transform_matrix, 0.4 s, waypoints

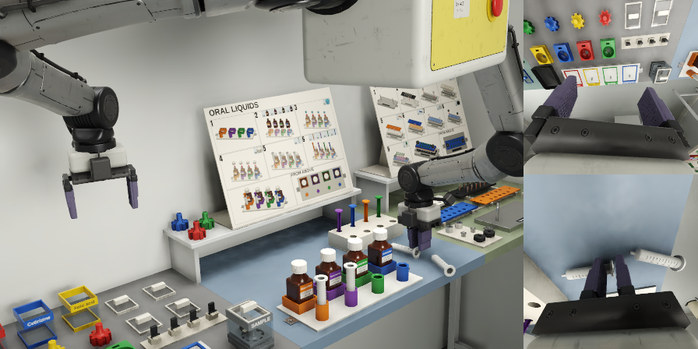R 207 -494 886, -6 1 -100, -97 21 6, 17. L 472 231 1159, 0 0 -100, -47 -88 0, 94. Base. Camera -389 795 1486, 63 -73 -28, -77 -64 -5
right matrix: -0.213 -0.975 -0.063 0.207 -0.977 0.213 0.012 -0.494 0.002 0.064 -0.998 0.886; gripper: 0.017
left matrix: 0.882 -0.471 0.005 0.472 -0.471 -0.882 0.001 0.231 0.004 -0.003 -1.000 1.159; gripper: 0.094
base: 0.000 0.000 0.000

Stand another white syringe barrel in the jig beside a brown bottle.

right matrix: -0.119 -0.991 -0.058 0.209 -0.992 0.121 -0.025 -0.493 0.032 0.054 -0.998 0.908; gripper: 0.033
left matrix: 0.882 -0.471 0.005 0.472 -0.471 -0.882 0.001 0.231 0.004 -0.003 -1.000 1.158
